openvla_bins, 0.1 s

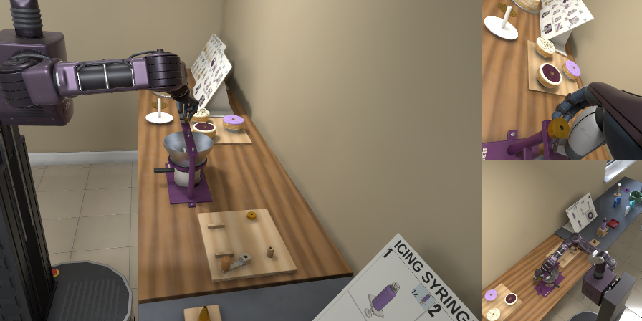R -201 -148 1284, -10 87 48, 40 -41 82, 19, tips 5 22 103, 21 52 104, 5 56 105, -8 34 48, -18 35 43. Base. Camera 707, 10 -87 -48

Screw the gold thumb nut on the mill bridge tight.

128 128 128 128 137 133 15 129 129 128 128 128 128 128 128 128 128 128 128 128 128 128 128 128 128
